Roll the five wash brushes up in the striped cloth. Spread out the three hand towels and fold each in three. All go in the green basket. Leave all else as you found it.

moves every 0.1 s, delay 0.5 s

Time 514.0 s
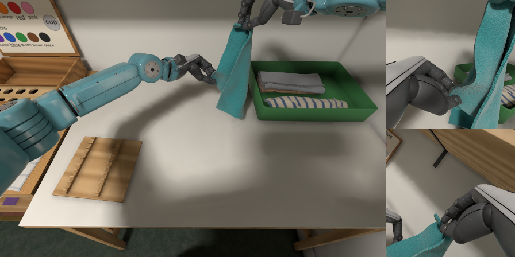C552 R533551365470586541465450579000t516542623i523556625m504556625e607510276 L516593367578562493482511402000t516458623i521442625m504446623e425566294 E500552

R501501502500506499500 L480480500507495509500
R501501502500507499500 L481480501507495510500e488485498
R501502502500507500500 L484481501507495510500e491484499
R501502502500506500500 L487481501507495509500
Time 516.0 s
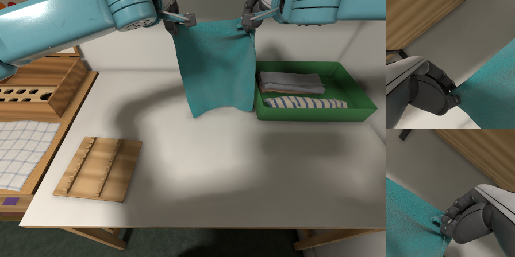C552 R536554370489586550499450586000t516542623i523556625m504556625e601514283 L489556370514587548499548412000t516458623i521441625m504446623e415539296 E500552

hold
hold
hold
hold
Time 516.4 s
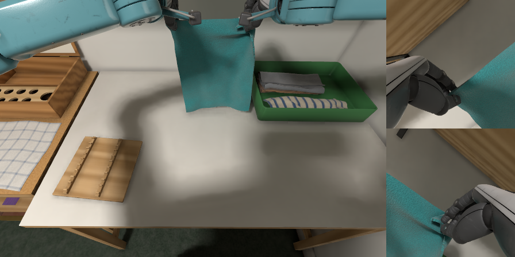C552 R536554370490586550501450586000t516542623i523556625m504556625e601514283 L489554370511586550499550413000t516458623i521441625m504446623e416537296 E500552

hold
hold
hold
hold
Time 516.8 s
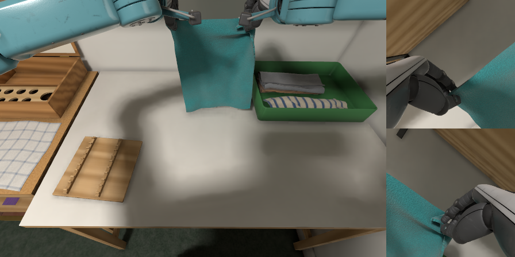C552 R536554370490586550501450586000t516542623i523556625m504556625e600514283 L489554370511586550499550413000t516458623i521441625m504446623e416537296 E500552

hold
hold
hold
hold
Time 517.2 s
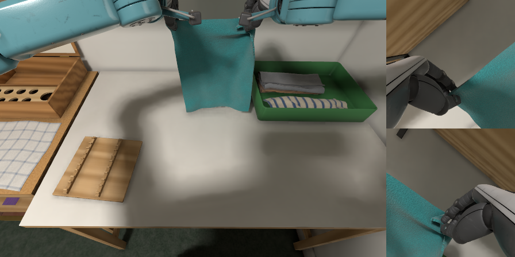C552 R536554370490586550501450586000t516542623i523556625m504556625e601514283 L489554370511586550499550413000t516458623i521441625m504446623e416537296 E500552

hold
hold
hold
R500496507501499500500 L500496506501500500500
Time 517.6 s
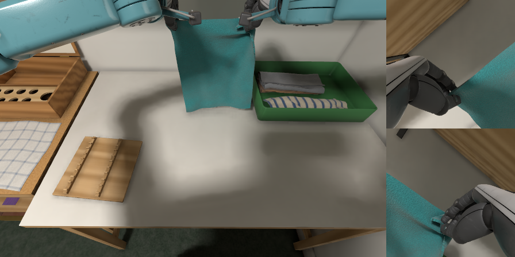C552 R536554370490586550501450586000t516542623i523556625m504556625e601514283 L489554370511586550499550413000t516458623i521441625m504446623e416537296 E500552

R500492513502498500500 L499492513502500500500
R500492514503497500500 L499492514503500500500
R500495512503497500500 L499494512503500500500
R500497509503497500500 L500496509503500500500
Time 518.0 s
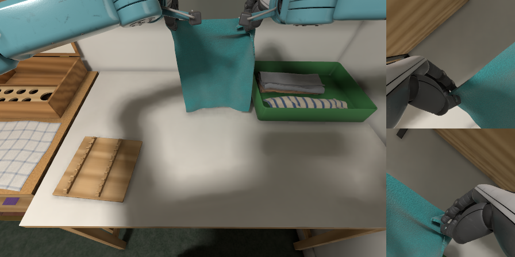C552 R536554370490586550501450586000t516542623i523556625m504556625e601514283 L489554370511586550499550413000t516458623i521441625m504446623e416537296 E500552

R500498507503497500500 L500498507503500500500
R501499505503497500500 L500499505504500500500
R501500503503496500500 L499500503
R501504501499494500500 L499504500500500500500
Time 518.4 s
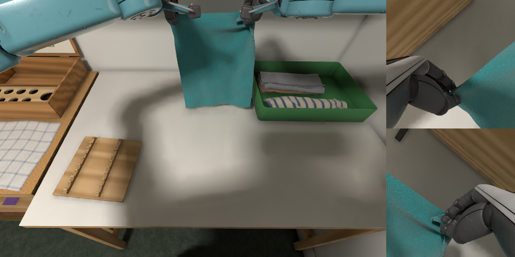C552 R536552374489585552498448585000t516542623i523556625m504556625e600514284 L488552374511585552499552415000t516458623i521441625m504446623e418537296 E500552

R501509499496492499500 L500509499497500500500
R502515497494490499500 L500516497496500500500
R502521496494490499500e504500497 L500522495495500500500e498505500
R502524495494490499500e504500497 L500525494495500500500
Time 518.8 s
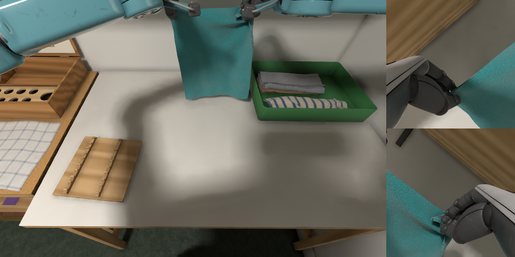C552 R536551378486582555495444583000t516542623i523556625m504556625e600516284 L488550378511582556499556417000t516458623i521441625m504446623e419537297 E500552

R501525493494490499500e501499499 L500525493495500500500
R501525490494489498500e501497498 L500525489495500500500
R501525486494489497500e501499499 L499526486495500500500
R502525482493489497500e507503496 L500525481495500500500
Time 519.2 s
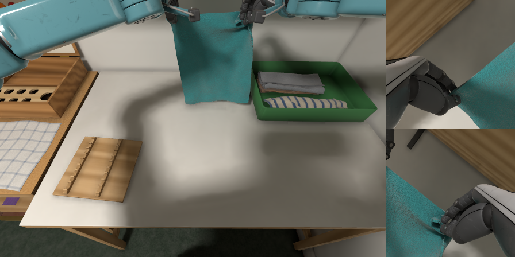C552 R536554377481585549484448584000t516542623i523556625m504556625e602517283 L488554377511584553499554416000t516458623i521441625m504446623e418539297 E500552

R502527477493489497500e509507496 L500527476494500500500
R501527472494489497500e512509494 L500527472495500500500
R501529469494489496500e516516493 L500530470495500500500
R501529468494488496500e516520493 L500528469495500500500
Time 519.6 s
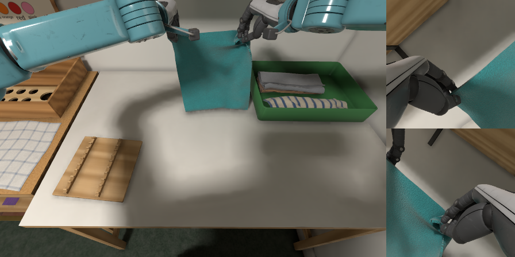C552 R536565374476589538470456585000t516542623i523556625m504556625e603516283 L488565374511588547499547412000t516458623i521441625m504446623e417542296 E500552

R501530466493488496500 L500529467494500500500
R500529467493489496500 L500529467494500501500
R500529468494489496500 L499529468494500501500
R501529468494488495500 L500529469494500500500
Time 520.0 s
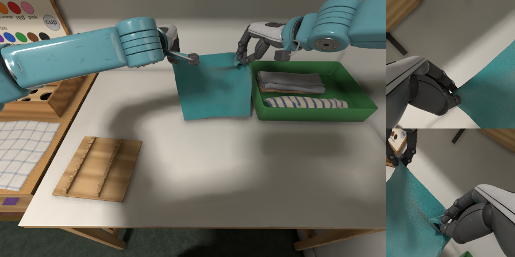C552 R537576364475593526455465582000t516542623i523556625m504556624e607519281 L488576364511591540499541409000t516458623i521441625m504446623e414547295 E500552

R501530468494488494500 L500529469494500500500e497513496
R500530467494488494500 L500530468494500500500e497513496
R500531466494488494500e505517498 L500531467494500500500e498516495
R501530466495488493500 L500530467493500500500e499516494
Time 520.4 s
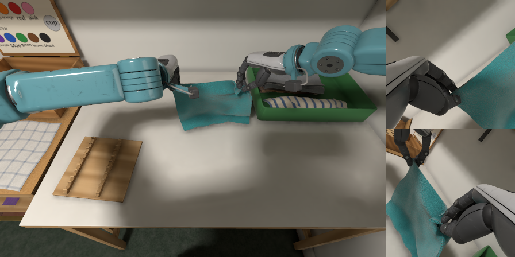C552 R537589349477597513440476576000t517542623i523556625m504555624e612525278 L488589350511594534499534406000t516458623i521441625m504446623e411553293 E500552

R500529468495488493500 L500528469493500500500
R500525471495489494500 L499525472494500500500
R500522475495489494500i497484493 L499522476494500500500
R500517478496491494500 L500518480494500501500
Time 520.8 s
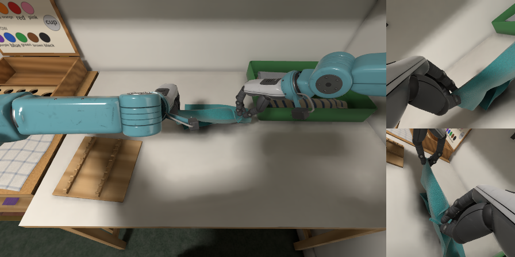C552 R538602335484599502426487566000t517542623i523556625m504555624e615530277 L488601336511596526499526403000t516458623i521441625m504446623e409559291 E500552

R500514481497494495500 L500515482495500501500
R500512484497495495500i499483493e500509501 L500513484496500500500
R500511485497495496500 L500512487496500500500e500504498
R500508487498496496500 L500510489496500500500e500502499
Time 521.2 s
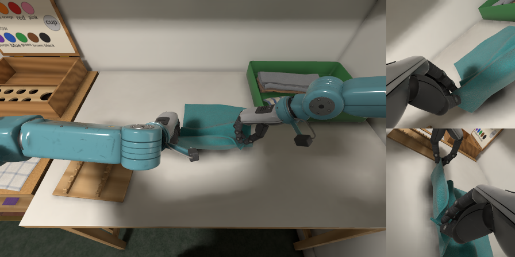C552 R538614321494600492415499553000t517542623i523556625m504555624e616535277 L488614322511598517499517401000t516458623i521441625m504446623e409566288 E500552

R500506490498496496500 L500507491496500500500
R500503495
R500501498499499499500 L500501499
hold
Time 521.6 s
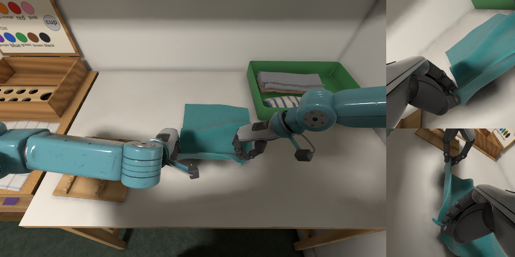C552 R539621312503599487410508543000t516542623i521556625m504554624e615537278 L488621314510599510499510401000t516458623i521442625m504446623e409571286 E500552

R500500500
hold
hold
R501501498 L500502496502500500500
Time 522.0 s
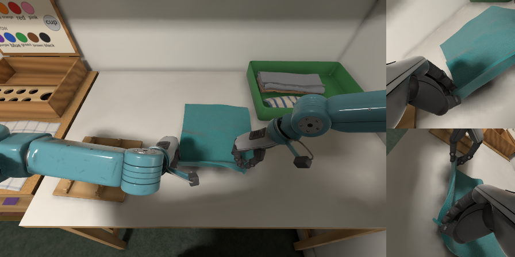C552 R539623308508598485408514538000t516542623i521556625m504554624e614538279 L488624310510599505499505400000t516458623i521442625m504446623e409572286 E500552

R501503495500499500500 L500504491505500500500
R501504494500498500500 L500506489507500500500
R501503494 L501506490507500500500
R501502495500498500500 L501504491507500500500
R501502496 L501502492507500500500i499517493
R502501497t502517493i499486494m500496498 L501501494505500500500t501483493i499514495m500503499
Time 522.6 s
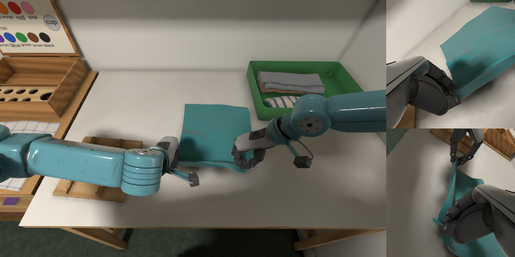C552 R539623308509598485408514538000t516542623i521556625m504554624e614538279 L488624310510599505500505400000t516458623i521442625m504446623e409572285 E500552

R502500498501500500500t500506498i500494497m501500500 L500501496t500495498i500507498m500499501
R501500498501501501500t499494501i500503499m500505501 L500500498t499507501i500499500m500495502
R501500498t499494502i500502500m500504502 L500500499t499507501i501500500
R501499499500501501500t499488501i500506500m500509501 L501500499t499512502i500494500m500491501
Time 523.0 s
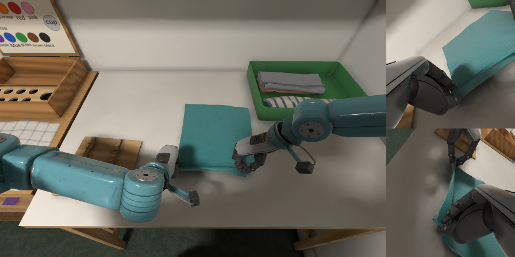C552 R539625305509598485407514535000t516542623i521556625m504554624e614539278 L488626305510598516500516401000t516458623i521442625m504446623e411577284 E500552

R501499499t500494501i500503501m500506502 L501500498t499505501i500498500m500497500
R501499499500501501500t500492500i500508500m500510500 L500499498t500507500i500494500m500494500
R501499499t500499500i499503500m500505500 L500499498t500501500i500499500m500499500
R501498499501501501500t500494500i499508499m500510500 Lt500506500i500494500m500494500
